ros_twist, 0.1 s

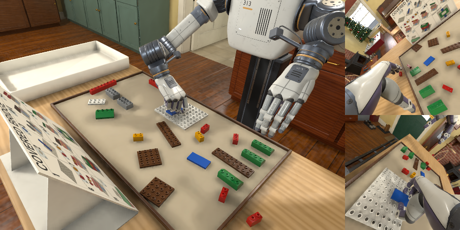R 533 -24 29, 0 0 -100, 1 100 0, 16, tips 17 25 107, 17 67 108, 6 45 62, -10 42 56, -22 42 51. L 521 303 180, 0 0 -100, -100 0 0, 96, tips 15 12 123, 21 -106 124, 4 -106 125, -13 -107 122, -28 -104 102. Base. Camera 1029 461 519, -57 -57 -59, -72 69 3

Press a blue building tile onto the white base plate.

right_twist: {linear: {x: 0.000, y: 0.000, z: 0.000}, angular: {x: 0.00, y: 0.00, z: 0.00}}
right_gripper: {position: 0.001}
right_thumb: {thumb_x: 0.000, thumb_y: 0.000, thumb_z: 0.000}
right_index: {index_x: 0.000, index_y: 0.000, index_z: 0.000}
right_middle: {middle_x: 0.000, middle_y: 0.000, middle_z: 0.000}
right_ring: {ring_x: 0.000, ring_y: 0.000, ring_z: 0.000}
right_little: {little_x: 0.000, little_y: 0.000, little_z: 0.000}
left_twist: {linear: {x: 0.000, y: 0.000, z: 0.000}, angular: {x: 0.00, y: 0.00, z: 0.00}}
left_gripper: {position: 0.096}
left_thumb: {thumb_x: 0.000, thumb_y: 0.000, thumb_z: 0.000}
left_index: {index_x: 0.000, index_y: 0.000, index_z: 0.000}
left_middle: {middle_x: 0.000, middle_y: 0.000, middle_z: 0.000}
left_ring: {ring_x: 0.000, ring_y: 0.000, ring_z: 0.000}
left_little: {little_x: 0.000, little_y: 0.000, little_z: 0.000}
cmd_vel: {linear: {x: 0.000, y: 0.000}, angular: {z: 0.00}}
